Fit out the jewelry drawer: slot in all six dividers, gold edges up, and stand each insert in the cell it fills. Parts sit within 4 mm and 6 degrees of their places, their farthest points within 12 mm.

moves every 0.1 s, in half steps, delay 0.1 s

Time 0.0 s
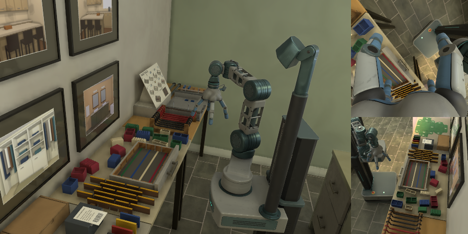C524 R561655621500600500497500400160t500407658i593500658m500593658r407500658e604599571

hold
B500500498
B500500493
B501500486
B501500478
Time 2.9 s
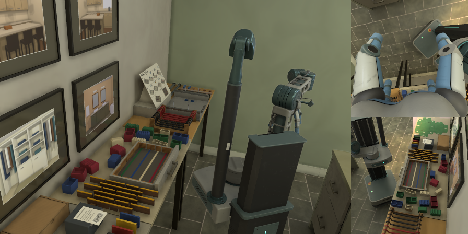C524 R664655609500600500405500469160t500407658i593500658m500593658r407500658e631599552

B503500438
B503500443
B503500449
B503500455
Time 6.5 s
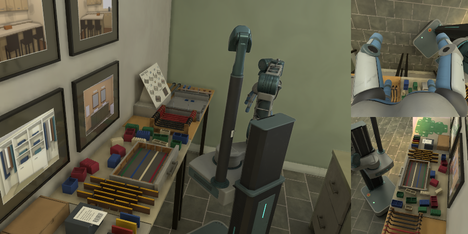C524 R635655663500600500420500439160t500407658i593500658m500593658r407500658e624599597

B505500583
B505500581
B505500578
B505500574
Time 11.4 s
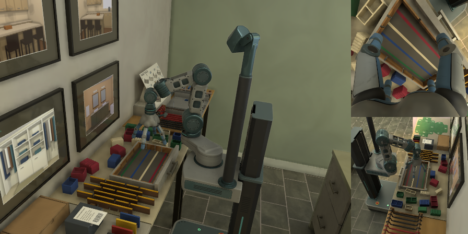C524 R480697617500600500473500404160t500407658i593500658m500593658r407500658e544599620

R500500500500500500500
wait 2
Rt500502500i498500500m500498500r502500500
R500500496500502500500t500512500i488500500m500488500r512500500
R495500488500504500500
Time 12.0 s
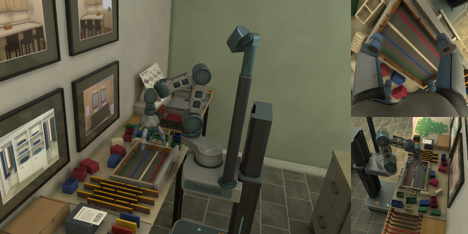C524 R480697616500600500473500404160t500408658i592500658m500592658r408500658e544599620

R493500478500508500500t500511500i489500500m500489500r511500500
R486500463500512500500t500511499i490500499m500490499r510500499
R481500447500516500500t500511500i489500500m500489500r511500500
R474500429500522500500t500511500i489500500m500489500r511500500
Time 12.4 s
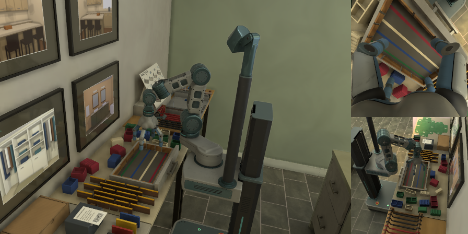C524 R477697611500600500466500406134t500424658i577500658m500577658r423500658e542599619

R472500417500528500500t500512500i489500500m500489500r511500500
R467502406500532500500t500512500i489500500m500489500r511500500
R463504398500536500500t500511500i489500500m500489500r511500500
R462514394500538500500t500512500i489500500m500489500r511500500
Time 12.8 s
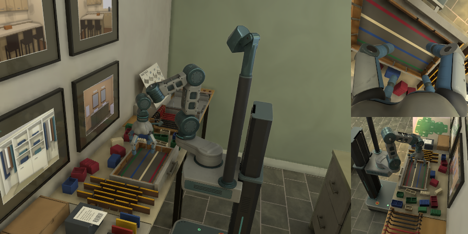C524 R471697593500600501447501415106t500439658i564500658m500564658r436500658e533599614

R462524394498538500500t500512500i489500500m500489500r511500500
R462536396498536500500t500512500i488500500m500488500r512500500
R465548402498534500500t500512500i488500500m500488500r512500500
R469558412500532502500t500512500i488500500m500488500r512500500
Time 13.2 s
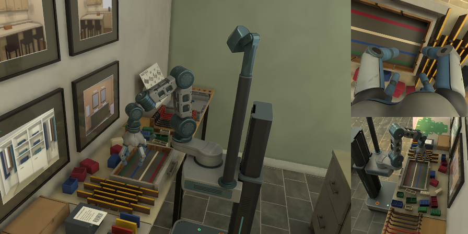C524 R463703570501600501426501432079t500453658i551500658m500551658r449500658e518599601

R474562423500526502500t500513500i487500500m500487500r513500500
R479560441498520502500t500513500i487500500m500487500r513500500
R484554457498514502500t500513500i487500500m500487500r513500500
R489542475498510502500t500512500i487500500m500487500r513500500
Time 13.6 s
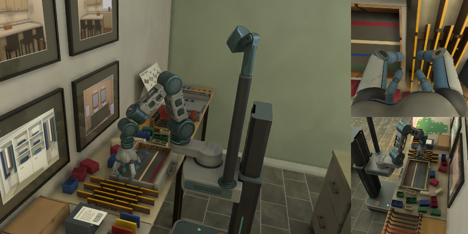C524 R458716555501600501416501446049t500469658i537500658m500537658r463500658e504602586

R493530486t500506500i487500500m500487500r513500500
R498516494498502500500t500502499i497500499m500497499r503500499
R500506498t500508497i490500496m500490496r510500496
R500502500t500502500i495500500m500495500r505500500
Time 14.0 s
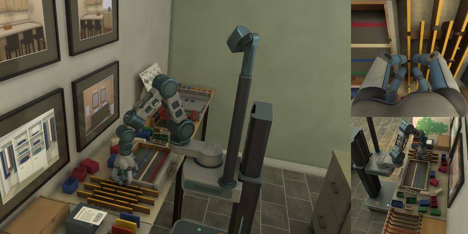C524 R457721552500600500414500450029t500478657i525500658m500525658r475500658e499605581

Rt500506498i488500496m500488496r512500496
Rt500510495i481500491m500481491r519500491
Rt500498501i501500501m500501501r499500501
hold
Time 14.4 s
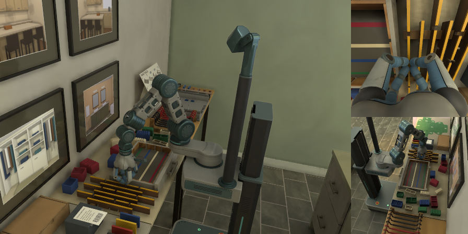C524 R457722552500600500414500450005t500487654i511500652m500511653r489500652e499605581

hold
hold
hold
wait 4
R500504502
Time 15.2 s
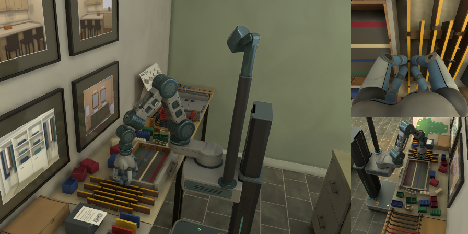C524 R457722552500600500414500450021t500480657i520500657m500520657r480500657e499605581

R500510502
R500518502
R500524500500500502500
R502522500
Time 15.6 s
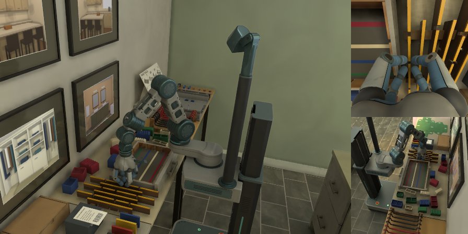C524 R457724553500600500414500450021t500480657i520500657m500520657r480500657e497606581

R500514500
R500506500
R500502500
hold
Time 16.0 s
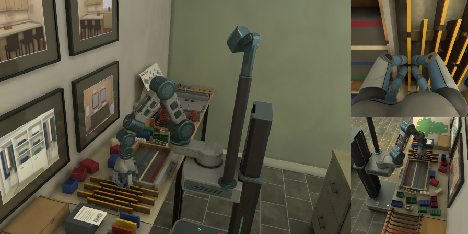C524 R457727552500600500414500450021t500480657i520500657m500520657r480500657e496607579

hold
Rt500505500i496500500m500496500r504500500
hold
Rt500505500i495500500m500495500r504500500
Rt500505500i495500500m500495500r505500500
Rt500500499i501500500m500500499r505500500
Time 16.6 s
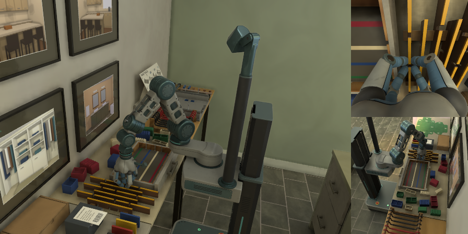C524 R457727553500600500414500450014t500484658i517500657m500517658r483500657e496607579

Rt500505497i493500496m500493496r507500496
Rt500515491i477500486m500477486r521500487
Rt500524485i465500475m500465475r533500475
Rt500525484i463500472m500463472r535500473
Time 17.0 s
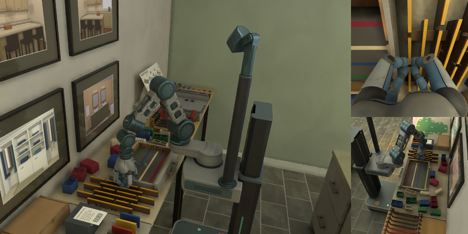C524 R457727553500600500414500450009t500487656i514500656m500514656r487500656e496607579

Rm500464473
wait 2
R500492500
R500480500
R500456500500504500500
R502436502500508500500
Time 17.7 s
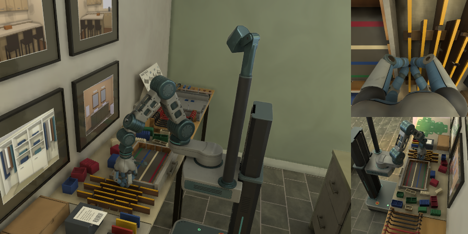C524 R457725552499600500414499449007t500488656i513500656m500513656r487500656e497606580

R502432506500516500500
R505444510500526500500
R507466514500534498500
R513486519502538498500
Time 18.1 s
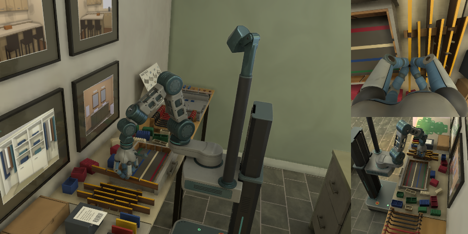C524 R458712554499600500408499460007t500488656i513500656m500513656r487500656e505602585

R518498529502538498500
R522500537500538500500
R527500547500540500500
R531500552500540500500
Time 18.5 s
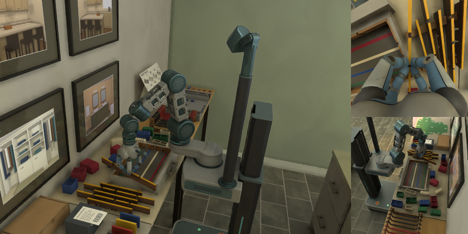C524 R461711559500600500401500486007t500488656i513500656m500513656r487500656e509600589

R535500558500538500500
R537500564500538500500e541496552
R540498568500540500500e541498558
R542498570500540498500e543498558
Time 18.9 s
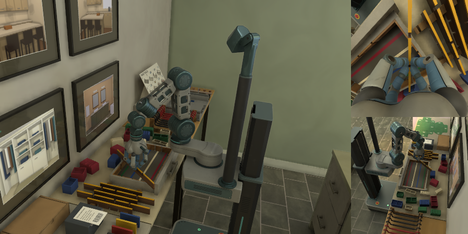C524 R468711571499600500401499515007t500488656i513500656m500513656r487500656e517599598

R542500568500538498500e543498556
R540500566500538500500e543500552
R535500562500540500500e541500548
R533500554500540500500e538500542
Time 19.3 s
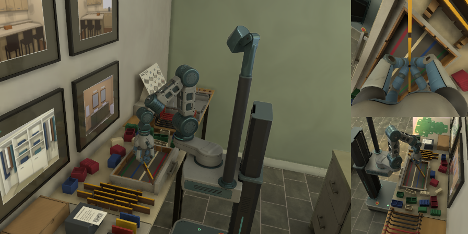C524 R477711586500600500409500543007t500488656i513500656m500513656r487500656e526599610

R529500547500538498500e532500534
R524498541500538498500e528500529
R520498533500540498500e523500523
R515500525502538500500e519500517
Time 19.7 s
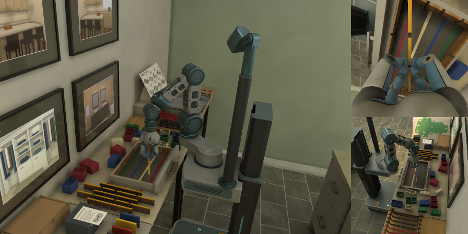C524 R483711596500600500425500567007t500488656i513500656m500513656r487500656e533599617

R511502517502536500500e511502511
R507504512500530500500
R502510506500520500500
R500518504500512500500
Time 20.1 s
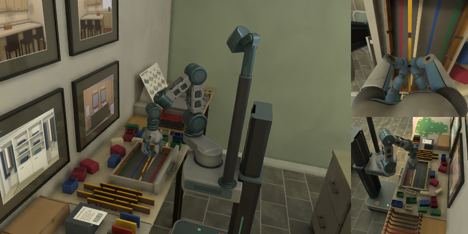C524 R485711600500600500445500584007t500488656i513500656m500513656r487500656e536599620

R500516500
R500510500
hold
R500502500
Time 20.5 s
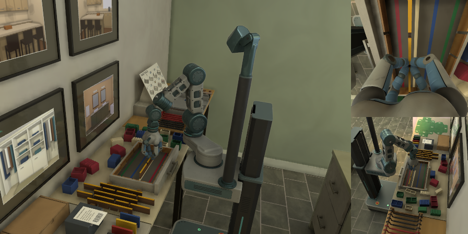C524 R485714600500600500450500586007t500488656i513500656m500513656r487500656e534599619

Rt500523485m501465473r534500473e504506506
Rm501465473
Rm501465473
Rm501465473
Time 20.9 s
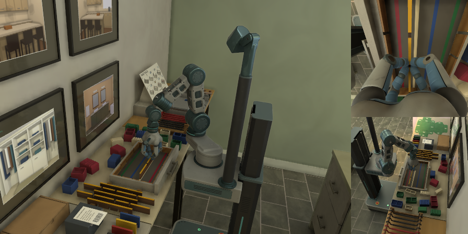C524 R486714601500600500450500586007t500488656i513500656m500513656r487500656e534600620

Rm501465473
Rm501465473
Rm501465473
R500500500m501465473
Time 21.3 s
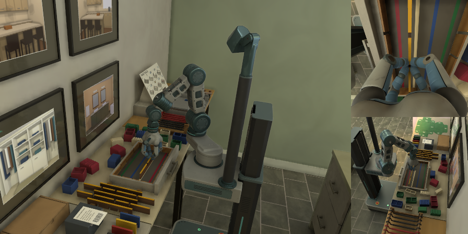C524 R485714600500600500449500586007t500488656i513500656m500513656r487500656e534600620

R504500502502500500500m501465473
Rm502465473
R504500500502500500500m502465473
R502502500502498500500t501522486m502465473
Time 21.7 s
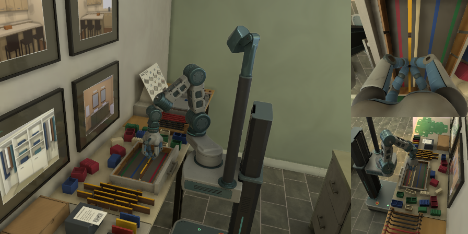C524 R486714601500600501450499586007t500488656i513500656m500513656r487500656e535600620

R500504500m502465473
R498504500m502465473
R494502502m502465473
R492502502m502465473
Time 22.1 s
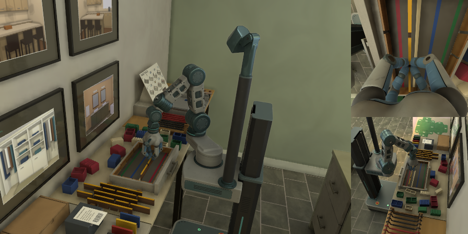C524 R486715601500600502449498586007t500488656i513500656m500513656r487500656e534600619

R492504502500502500500m502465473
R496506500498500500500m502465473
R500508498i464500472m502465473
R504508496496500502500t501522486m502465473
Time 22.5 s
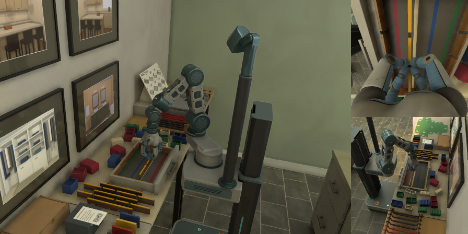C524 R485716601500600501449499586007t500488656i513500656m500513656r487500656e532600619

R504504496t501522486m502465473
R506502498498502500500t501522486m502465473
R506502500498504500500t501522486m502465473
R504504502t501522486m502465473
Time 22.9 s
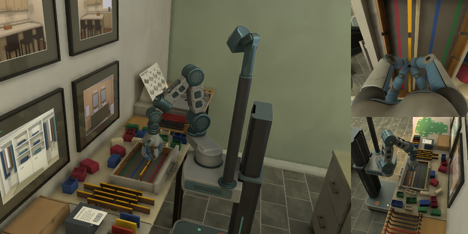C524 R486717600500600499450500586007t500487656i513500656m500513656r488500656e533600619

R500506504498500500500t501522486m502465473
R498506504500498500500t501522486m502465473
Rt501522486m502465473
R500500500500500500500t501522486m502465473
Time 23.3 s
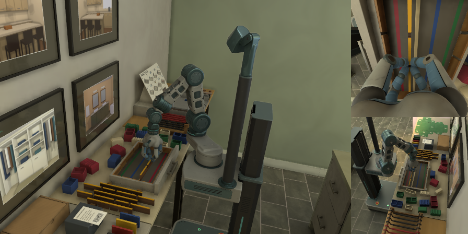C524 R485718601499600499449501586007t500488656i513500656m500513656r487500656e532600619

Rt501522486m502465473
Rt501522486m502465473
Rt501522486m502465473
R500502500t501522486m502465473e502506502
R500508500t501522486m502465473
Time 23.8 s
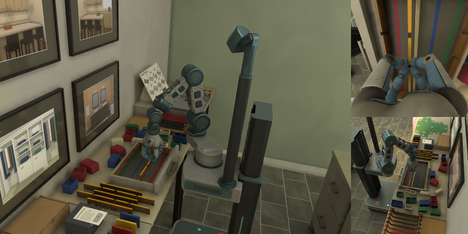C524 R486718601499600498450501586007t500488656i513500656m500513656r487500656e532600619

R502516500t501522486m502465473
R500522500t501522486m502465473
R500526500t501522486m502465473
R500524502t501522486m502465473
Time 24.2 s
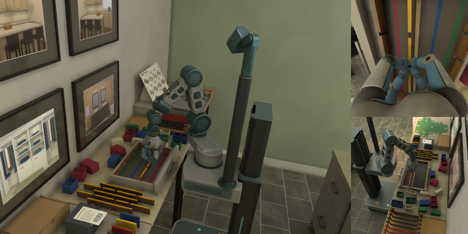C524 R486721601499600499450501586007t500487656i513500656m500513656r488500656e530602619

R500518502t501522486m502465473
R502510500t501522486m502465473
R502504500t501522486m502465473
Rt501522486m502465473
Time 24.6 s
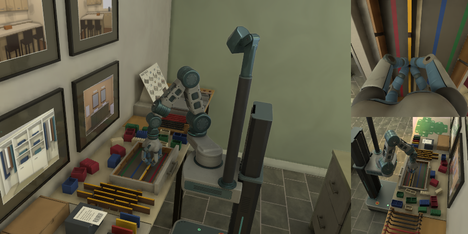C524 R486725601499600499450501586007t500487656i513500656m500513656r488500656e527603617

Rt501522486m502465473
Rt501522486m502465473
Rt501522486m503465473
Rt500512494i480500488m502481489r519500489
R500498502t500499500i499500500m500499500r499500500
R500496502t500498500i502500500m500502500r498500500
R500496502t500496500i504500500m500504500r496500500
R500496500t500492500i508500500m500508500r492500500
